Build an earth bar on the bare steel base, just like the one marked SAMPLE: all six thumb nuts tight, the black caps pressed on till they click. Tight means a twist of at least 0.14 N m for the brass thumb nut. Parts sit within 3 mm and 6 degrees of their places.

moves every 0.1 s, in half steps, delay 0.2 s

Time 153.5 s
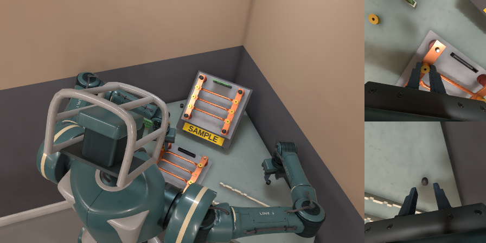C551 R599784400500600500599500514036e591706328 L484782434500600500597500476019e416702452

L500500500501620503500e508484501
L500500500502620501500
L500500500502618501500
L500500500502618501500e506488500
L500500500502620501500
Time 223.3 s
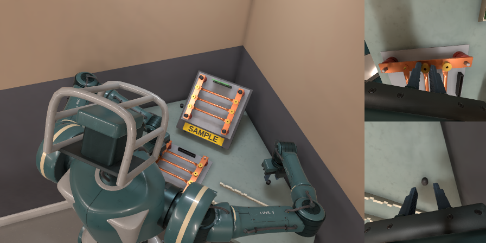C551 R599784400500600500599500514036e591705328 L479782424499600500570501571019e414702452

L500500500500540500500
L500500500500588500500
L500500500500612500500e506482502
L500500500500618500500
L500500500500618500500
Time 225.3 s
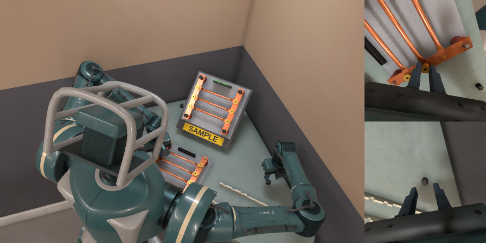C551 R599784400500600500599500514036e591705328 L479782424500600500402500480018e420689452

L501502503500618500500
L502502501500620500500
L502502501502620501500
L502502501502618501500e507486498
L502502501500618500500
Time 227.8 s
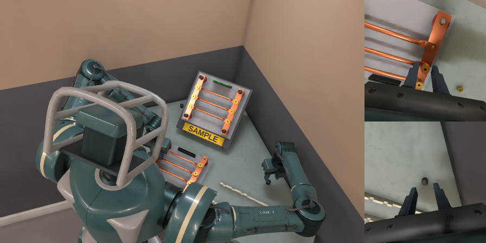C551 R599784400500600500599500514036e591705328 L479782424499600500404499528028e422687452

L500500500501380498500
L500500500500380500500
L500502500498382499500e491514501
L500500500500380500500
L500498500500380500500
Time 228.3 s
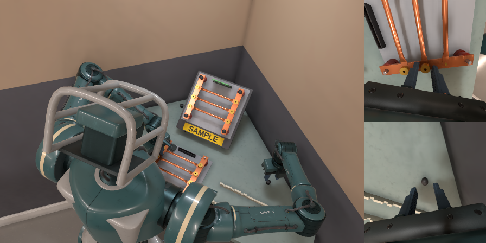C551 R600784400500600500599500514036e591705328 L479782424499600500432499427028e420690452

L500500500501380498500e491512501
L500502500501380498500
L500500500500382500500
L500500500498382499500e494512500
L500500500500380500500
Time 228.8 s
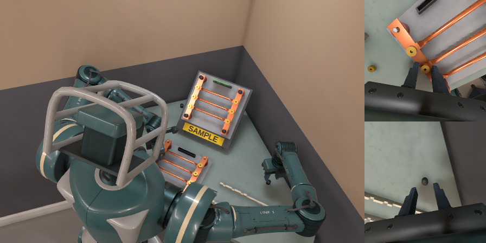C551 R600784400500600500599500514036e591705328 L479782424499600500535500406028e418694452

L500500500500382500500
L500500500501382498500
L498500499501380498500e487516500
L498502499500380500500
L500500500500380500500e492516499
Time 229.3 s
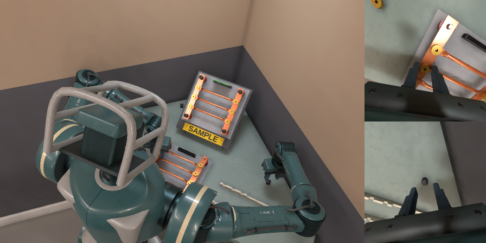C551 R599784400500600500599500514036e591705328 L479782424500600500599500489028e416699452

L502500501501384498472
L500500500501420498500
hold
L500500500500494500500
L500500500500502500500
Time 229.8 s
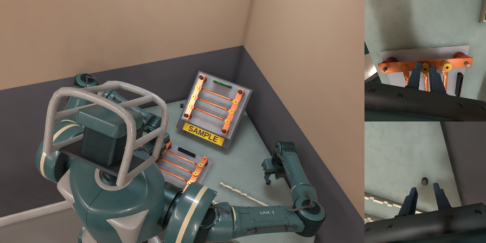C551 R599784400500600500599500514036e591705328 L479782424500600500570500572019e413703452

L500500500500540500500e504490501
L500500500500588500500
L500500500499614502500e512478502
L500500500499620502500
L500500500500620500500e508480501
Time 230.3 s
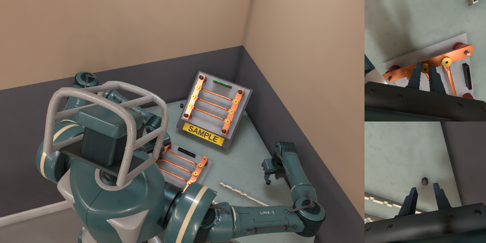C551 R599784400500600500599500514036e591705328 L479782424500600500593500538018e414702452

L500500500500620500500
L500500500500620500500
L500500500500618500500e513480500
L500500500502618501500
L500500500502620501500
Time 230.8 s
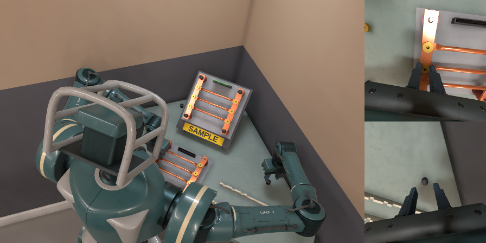C551 R600784400500600500599500514036e591705328 L479782424500600499575500434018e416697452

L500500500501620503500
L500500500501620503500e511486499
L500500500500618500500e509482499
L500500500500620500500
L500500500502622501500e513482498
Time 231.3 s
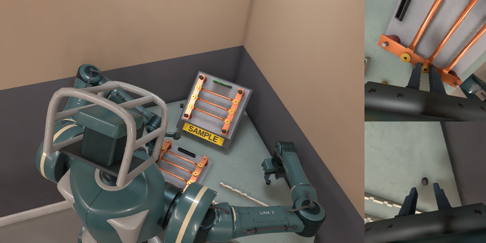C551 R599784400500600500599500514036e591705328 L479782424500600500475500403018e419693452

L500500500502620501500
L500502500500620500500
L500500500500618500500
L500502500502618501500e511484497
L502502501502620501500
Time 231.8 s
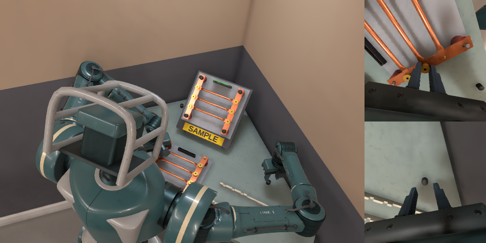C551 R600784400500600500599500514036e591705328 L479782424500600500402500480018e421689452

L502502501500620500500
L502502501499620502500
L502502501500620500500e514486496
L502502501500620500500
L502502501500620500500
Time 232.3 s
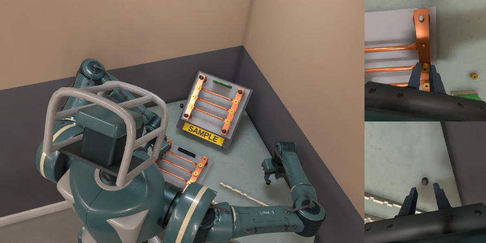C551 R599784400500600500599500514036e591705328 L479782424499600500438500579018e423686452

L502502501500616500500
L502502501500580500500
L502500501500534500500
hold
hold
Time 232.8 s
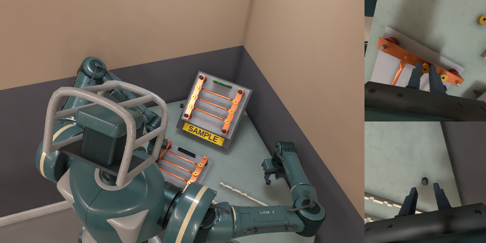C551 R599784400500600500599500514036e591705328 L479782424499600500524500597018e424683451

L502500501500500500514
L502500501500500500510
hold
hold
L500500500500496500500
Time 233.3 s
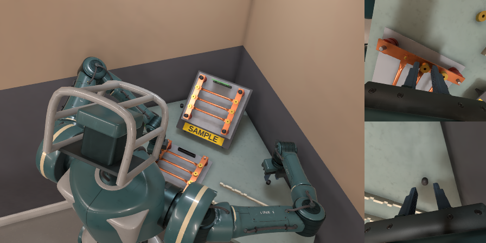C551 R600784400500600500599500514036e591705328 L479782424499600500525500597028e424683451

L500500500500460500500e500498500
L500500500501412498500
L500500500501386498500
L498500499500382500500e493510502
L500500500500382500500
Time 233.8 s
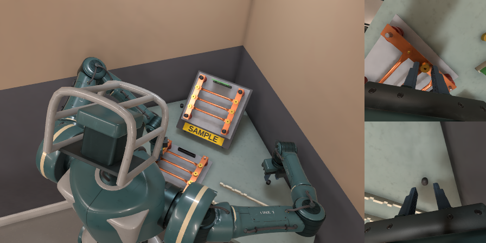C551 R600784400500600500599500514036e591705328 L479782424500600500483500599028e424684451

L500500500500380500500e497506501
L500500500500380500500
L500502500500380500500
L500502500501380498500
L499500502501380498500e491512501
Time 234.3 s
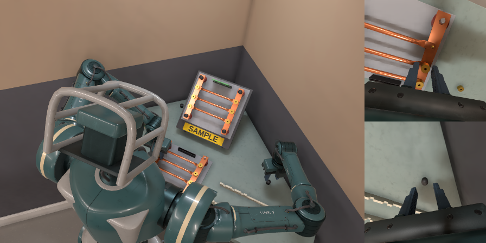C551 R600784400500600500599500514036e591705328 L479782424499600500404499529028e422686452

L498500499498380499500
L500498500500380500500e493508502
L500500500500380500500
L500500500500380500500
L500500500500382500500e496510501
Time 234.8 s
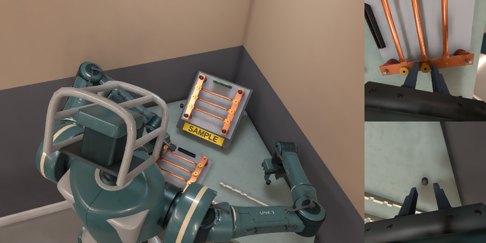C551 R599784400500600500599500514036e591705328 L479782424499600500431500427028e420690452

L501500498500380500500
L501500498501380498500
L500500500501380498500e489514503
L500500500498380499500
L500500500498382499500
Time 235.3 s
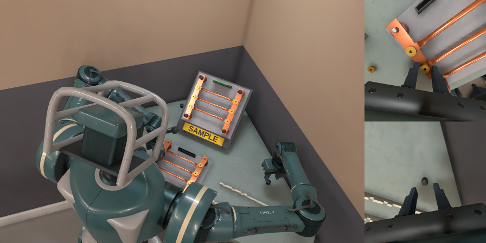C551 R600784400500600500599500514036e591705328 L479782424499600500535500406028e418694452

L499502502500382500500e489516501
L500502500500380500500
L500500500500380500500e496514499
L500500500501380498500
L500500500501380498500
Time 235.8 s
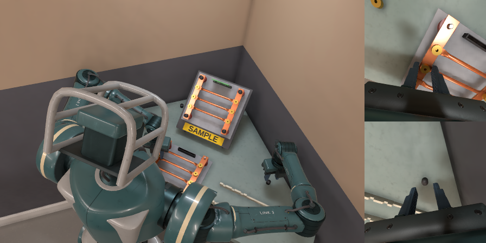C551 R599784400500600500599500514036e591705328 L479782424499600499599501489028e416699452

L500500500500384500472e494518498
L500500500500420500500
hold
L500500500500494500500
L500500500500502500500
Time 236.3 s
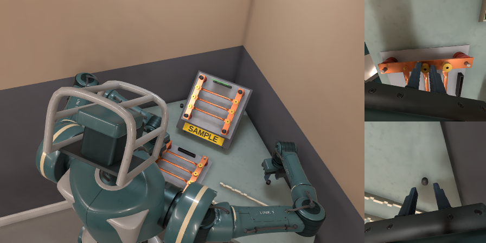C551 R599784400500600500599500514036e591705328 L479782424500600500570500571019e414703452

L500500500500536500500
L500500500500578500500e506484502
L500500500500602500500
L500500500500606500500
L500500500500606500500e508482501
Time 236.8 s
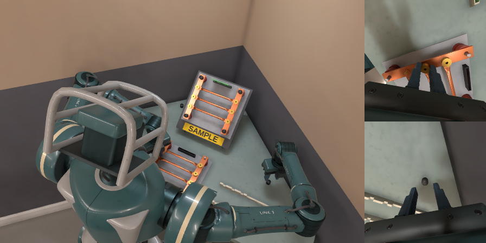C551 R599784400500600500599500514036e591705328 L479782424500600500591500541018e414701452

L500500500500608500500
L500500500502608501500
L500500500501608503500e513486500
L500502500499606502500
L500502500499606502500e510484501
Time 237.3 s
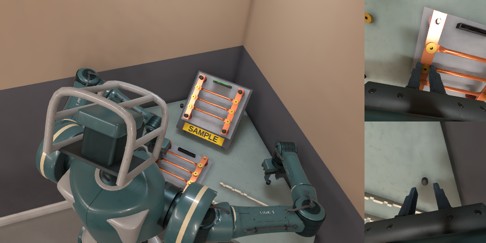C551 R600784400500600500599500514036e591705328 L479782424500600500584500446018e416697452

L500502500500608500500
L500502500500608500500
L500502500502606501500e511482499
L500502500502606501500
L500502500500606500500
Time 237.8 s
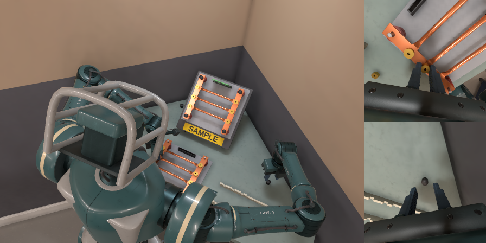C551 R599784400500600500599500514036e591705328 L479782424500600500501500400018e418694452

L500502500500608500500
L500502500502608501500e509488499
L500502500502606501500
L500502500500592500500
L500502500500576500500e511488497
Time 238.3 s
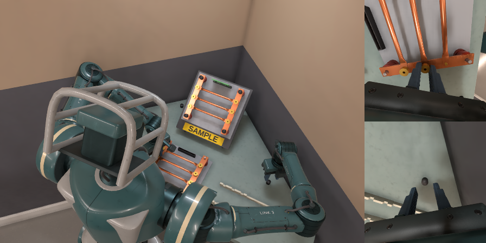C551 R599784400500600500599500514036e591705328 L479782424500600500417500445018e420690452

L500502500500564500500
L500502500502562501500
L500500500502548501500
L502500501500534500500
L500500500500484500500
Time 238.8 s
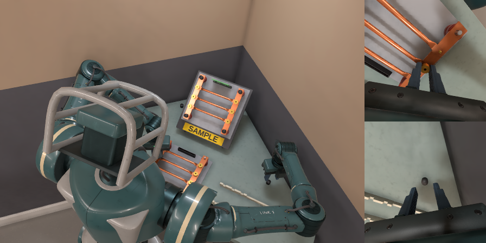C551 R600784400500600500599500514036e591705328 L479782424500600500400500507018e422687452

hold
hold
hold
hold
L500500500500500500515
L500500500500500500513
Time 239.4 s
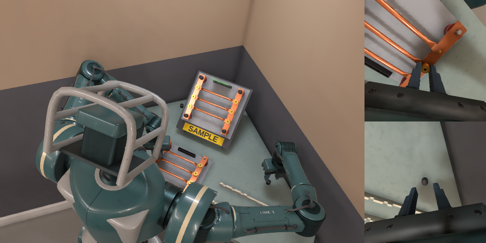C551 R599784400500600500599500514036e591705328 L479782424500600501400500503018e422688452

hold
hold
L499490502500494500500
L496474505498486499500
L485468520498468499507
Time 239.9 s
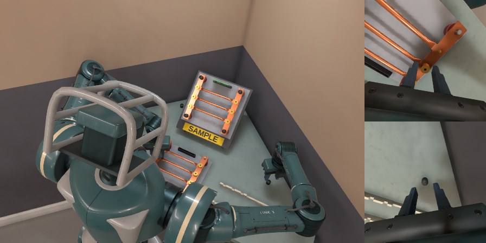C551 R599784400500600500599500514036e591705328 L479782424500600501400500503031e422688452

L467474542500446500500e448480500
L457488555500430500500e442486498
R500500500 L456500557500422500500
L460508552500418500500
L463510549500418500500
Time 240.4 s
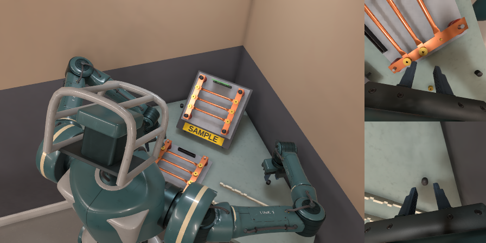C551 R599784400500600500599500514036e591705328 L473776432500600500406500466038e411684452

L464512547500420500500e451526495
L461514548500418500500e446532493
L460518552501420498500e453526491
L459522556501426498500e459512491
L464524547500440500500
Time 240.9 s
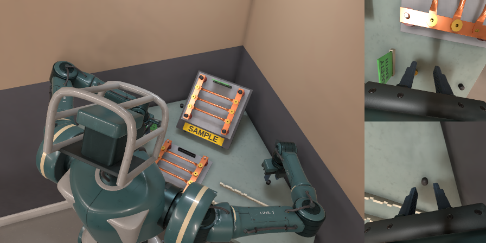C551 R600784400500600500599500514036e591705328 L463779445500600500456500410038e397689450

L475524532500458500500
L486520517500476500500
L496508507
hold
L500500500
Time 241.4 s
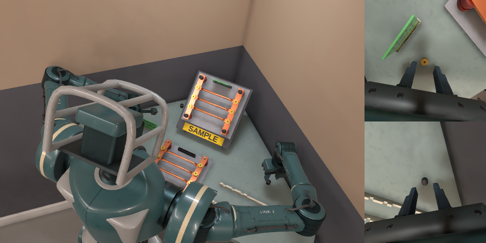C551 R600784400500600500599500514036e591704328 L455785456500600500503500400038e390692449

L500500500500500500500
L500510500
L501528498
L501540498
L501538498
L500526500500500500462
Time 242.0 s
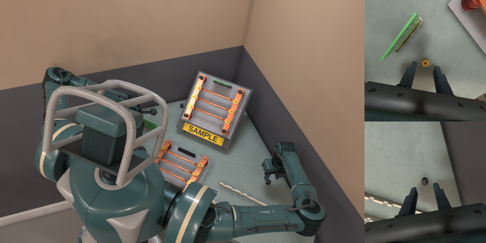C551 R599784400500600500599500514036e591704328 L455788456500600500504500400038e391694449

L500512500
hold
hold
hold
hold
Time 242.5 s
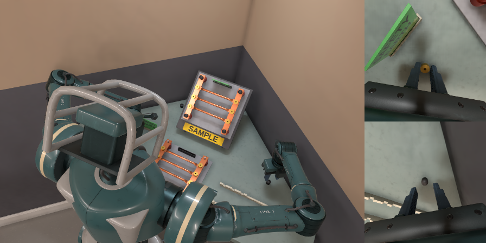C551 R600784400500600500599500514036e591704328 L455794456500600500504500400020e392697450

L501490498500496500500
L504472493500486500500
L512456477500468500500e496478501
L522448452500446500500e504476501
Re501498498 L529450436500428500500e511480504
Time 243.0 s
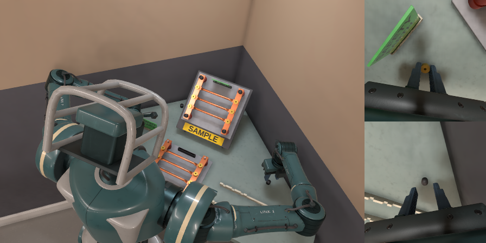C551 R600784400500600500599500514036e591704328 L455791455500600500508500400019e392696449

L531460432500418500500e517488506
L530470434498414499500e525494506
L529474436498414499500
L529478436498414499500
L531478432498414499500
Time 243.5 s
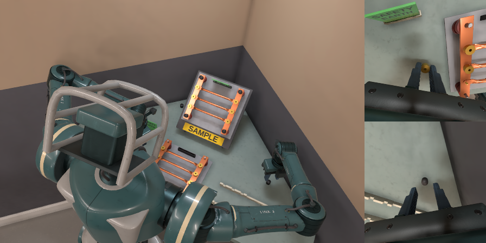C551 R600784400500600500599500514036e591704329 L462779440500600501567500425019e395692450

L534478429498416499500
L535480425498422499500e559502507
L531488432500438500500
L522500452500458500500
L511506472499476497500
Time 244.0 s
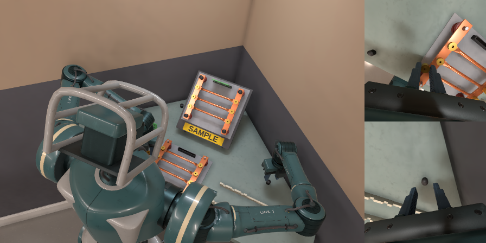C551 R600784400500600500599500514036e591704328 L470773421500600500600500492019e407693452

L504504489499488497500
hold
L502500501500500500500
hold
L500508500
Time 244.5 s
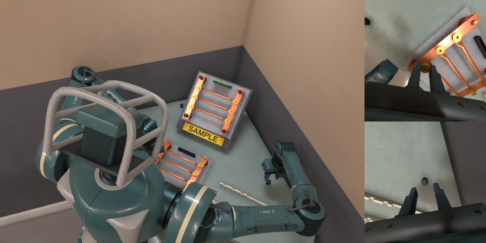C551 R599784400500600500599500514036e591704328 L473774414500600500599500514019e413695453

L500522500
L500530500
L499526502
L499520502
L500518500
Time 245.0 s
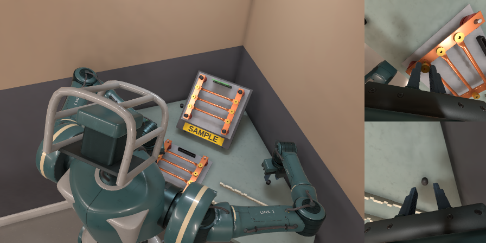C551 R600784400500600500599500514036e591704328 L474778414500600500599500514019e414697453

L500512500500524500500
L500506500502568501500e513486500
L500502500502600501500
L500502500500610500500
L500502500500610500500e515476501
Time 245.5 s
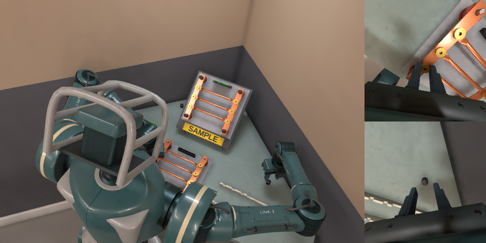C551 R599784400500600500599500514036e591704329 L473781414500600500600500491019e415698452

L500502500502612501500
L500502500502612501500
L500502500501610503500e518478497
L502502501501610503500
L502502501502612501500e516478497
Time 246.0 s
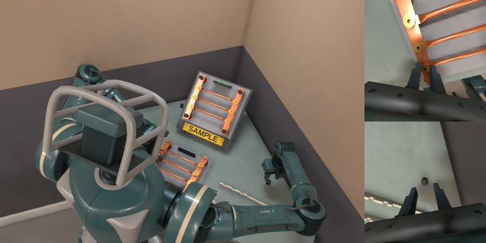C551 R600784400500600500599500514036e591704329 L473781414501600500544500410019e418692452

L502502501500612500500
L502502501502610501500e520474496
L502502501502612501500
L502502501502612501500e509488499
L502502501500612500500e496508501
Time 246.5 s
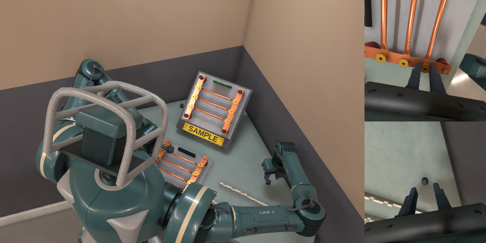C551 R599784400500600500599500514036e591704328 L473781414500600500445500416019e423685452

L502502501500610500500
L502502501501610498500
L502502501503612499500e497506501
L502502501502612501500
L502502501500610500500e500502500
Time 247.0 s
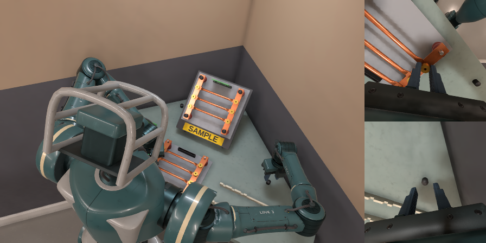C551 R599784400500600500599500514036e591705328 L473781414500600500400500504019e424684451

L502502501500610500500e497502501
L502502501500610500500
L502502501500612500500
L502502501502612501500e497508501
L502502501502612501500
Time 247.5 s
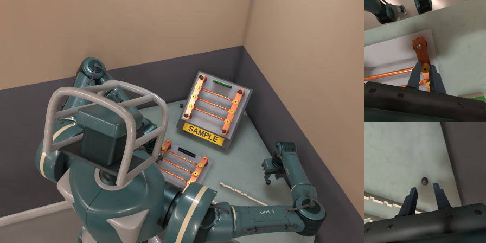C551 R600784400500600500599500514036e591704328 L473781414500600499452500587019e424684451

L502502501500612500500
L502502501500586500500
L502502501500542500500
hold
hold
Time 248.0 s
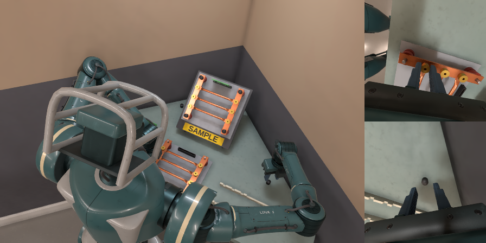C551 R599784400500600500599500514036e591705328 L473782414500600500545500589019e425682451

L500500500500500500500
hold
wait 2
L500500500500500500515
L500500500500500500509
hold
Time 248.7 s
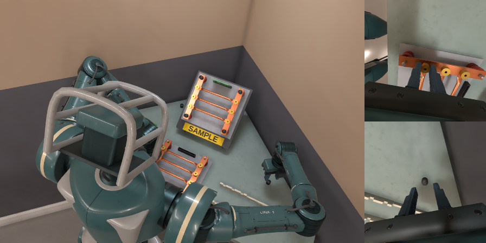C551 R600784400500600500599500514036e591705328 L473782414500600500550500587019e425682451

hold
L500500500500496500500
L500502500500460500500
L502502501500412500500
L502502501499386497500
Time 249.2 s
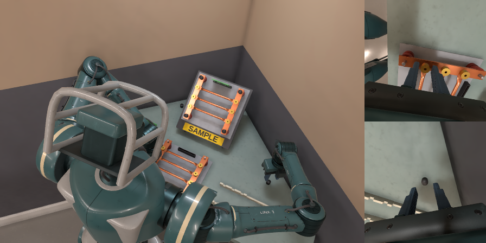C551 R600784400500600500599500514036e591705328 L473782414500600500549500587028e425682451

L500500500499382497500
L498500499500382500500e489522503
L500500500500380500500
L503500499498380499500
L500500500498380499500e487520502
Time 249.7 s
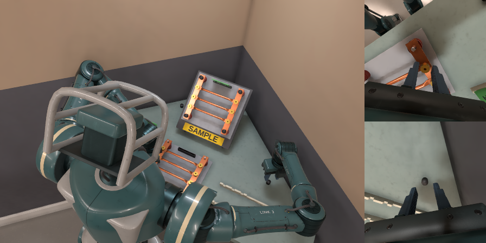C551 R599784400500600500599500514036e591705328 L473782414500600500456500590028e421688452

L499500502500382500500
L500500500500382500500
L500500500500382500500
L500500500498380499500
L500500500498380499500e485524499
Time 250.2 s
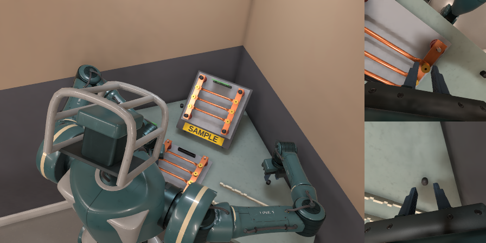C551 R600784400500600500599500514036e591705328 L474782414500600500400500501028e417694452

L498502499500380500500
L500500500500380500500e490522499
L500500500500380500500
L500500500500382500500
L500500500501382498500e489526496
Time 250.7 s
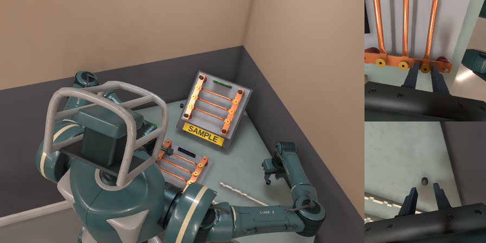C551 R600784400500600500599500514036e591705328 L474782414500600500455500411028e414701452

L500500500499380497500
L500500500498380499500e491524495
L500502500498380499500
L500502500500382500500
L498500499500382500500e491524495
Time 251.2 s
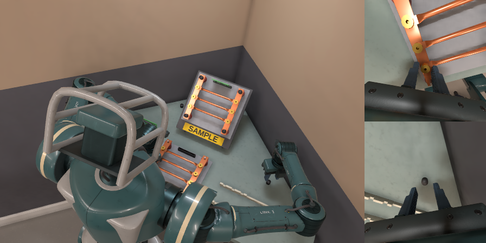C551 R600784400500600500599500514036e591704328 L474782414500600500559500420028e411708451

L500500500500380500500
L500500500498380499500
L500500500499384497472e488524492
L500500500501420498500
L500500500500468500500
